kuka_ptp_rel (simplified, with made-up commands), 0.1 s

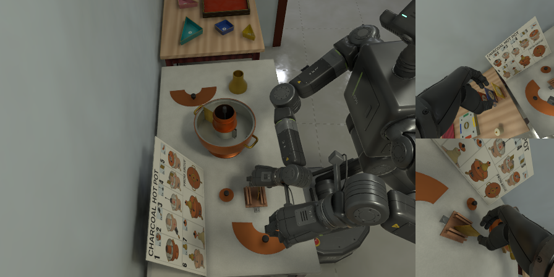R joints 65 -17 -93 73 29 -112 87, 399 123 839, -6 -37 -93, 99 -16 0, 22, tips 15 29 124, 23 65 125, 7 65 125, -10 40 66, -21 39 60. L joints 10 110 17 107 103 -72 23, 398 423 1201, 0 -1 -100, -100 0 0, 36, tips 15 -21 124, 24 -72 126, 6 -73 125, -10 -40 65, -21 -39 59. Torso joints 305. Base. Camera 547 658 1932, 3 -57 -82, -100 3 -6

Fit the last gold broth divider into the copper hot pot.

R: PTP_REL {A1 -0.52, A2 0.02, A3 -0.41, A4 -0.60, A5 -0.37, A6 0.70, A7 0.07}
R: GRIP(21.3)
L: GRIP(35.9)
